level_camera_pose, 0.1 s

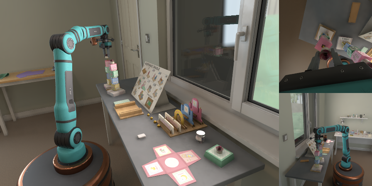R -317 242 1671, 0 100 0, 83 0 -55, 36. Base. Camera 553, -3 35 94, 100 7 0
R421561668500600500583500445036 B500500500

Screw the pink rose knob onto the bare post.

R421562671500600500587500451024
